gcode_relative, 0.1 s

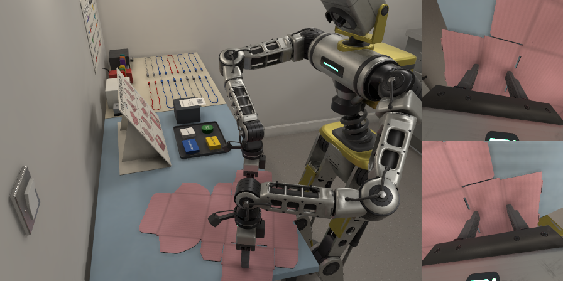R 363 3 20, 0 0 -100, -42 -91 0, 60. L 487 276 20, 0 0 -100, -42 -91 0, 60. Base. Camera 744 890 789, -23 -82 -52, -96 29 -3

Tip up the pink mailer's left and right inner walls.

T1 G91 G1 X0.3 Y0.0 Z-0.4
T2 G91 G1 X-0.4 Y0.5 Z-0.6
